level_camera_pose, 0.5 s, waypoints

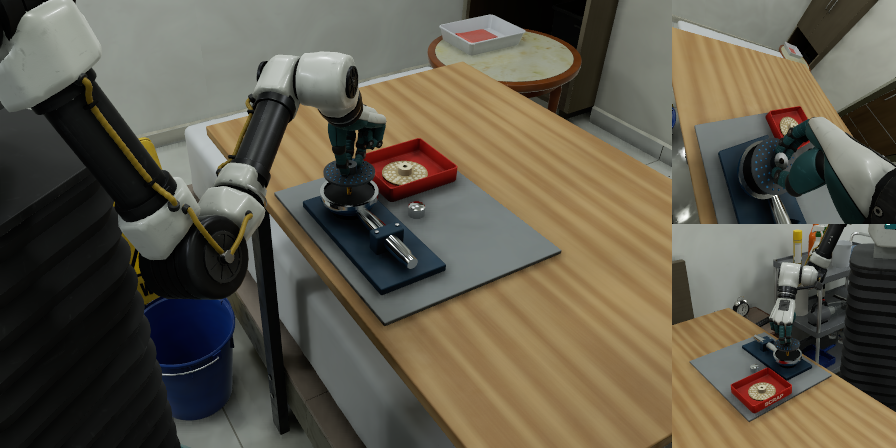R 12 579 947, 0 100 0, 41 0 91, 18, tips 15 29 124, 24 62 125, 6 62 125, -10 41 57, -22 41 51. Base. Camera 696, -1 60 80, 100 2 0
R503645487500600500541500591018t500500500i500500500m500500500r500500500l500500500 B500500500

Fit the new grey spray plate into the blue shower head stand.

R503646487500600500541500591003t502517495i498490497m500493497r500501499
